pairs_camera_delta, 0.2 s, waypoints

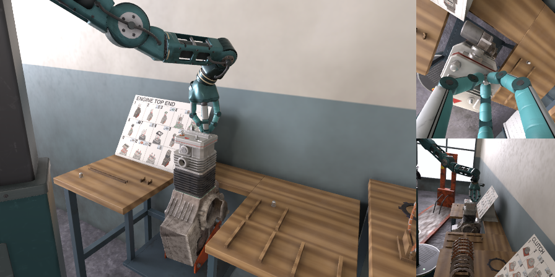R -6 -32 853, 6 93 37, 87 13 -48, 7, tips 0 -12 152, 10 6 152, -10 6 152. Base. Camera 485, 4 -95 -32

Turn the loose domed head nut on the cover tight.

position x=+0 y=+1 z=+0 rotation rx=-1.3 ry=+24.1 rz=+13.0 grip=-7 thumb thumb_x=+0 thumb_y=+7 thumb_z=-4 index index_x=-9 index_y=-6 index_z=-6 middle middle_x=+10 middle_y=-6 middle_z=-6 | base forward=+0 left=+0 turn_left=+0.0
